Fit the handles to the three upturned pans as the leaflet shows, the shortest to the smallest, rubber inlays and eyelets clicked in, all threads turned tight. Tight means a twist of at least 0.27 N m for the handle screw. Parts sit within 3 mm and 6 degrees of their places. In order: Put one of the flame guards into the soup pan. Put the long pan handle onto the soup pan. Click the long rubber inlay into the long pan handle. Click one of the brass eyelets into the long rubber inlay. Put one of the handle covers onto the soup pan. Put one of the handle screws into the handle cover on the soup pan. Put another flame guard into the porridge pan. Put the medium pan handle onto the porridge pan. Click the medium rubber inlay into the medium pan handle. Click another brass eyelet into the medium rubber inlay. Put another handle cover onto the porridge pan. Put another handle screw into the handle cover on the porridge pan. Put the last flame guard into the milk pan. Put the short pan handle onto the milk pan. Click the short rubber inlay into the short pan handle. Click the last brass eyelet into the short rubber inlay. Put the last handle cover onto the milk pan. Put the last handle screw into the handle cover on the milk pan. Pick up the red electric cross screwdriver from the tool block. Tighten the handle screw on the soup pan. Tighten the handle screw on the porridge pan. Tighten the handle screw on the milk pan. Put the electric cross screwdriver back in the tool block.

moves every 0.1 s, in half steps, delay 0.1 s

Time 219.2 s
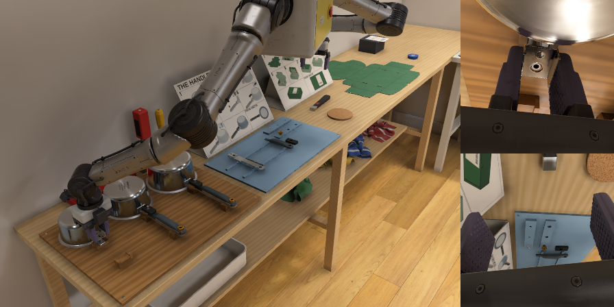C532 R587677721494599488591500458094e648615672 L400710490501600500565500576028e473629498

L500508500
L500510500
L500512500
L500512500
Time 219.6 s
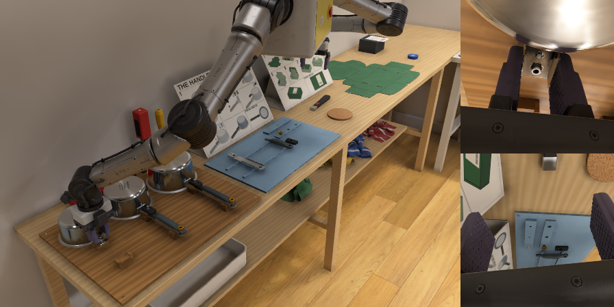C532 R587677721494599488591500458094e648615672 L400712490501600500565500576028e473630500

L500512500
L500510500
L500510500
L500508500
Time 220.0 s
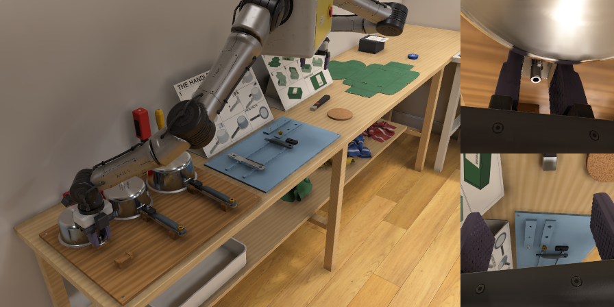C532 R587677721494599488591500458094e648615672 L400714490501600500565500576028e472631501

hold
hold
L500502500
L500502500500500500510
L500502500500500500509
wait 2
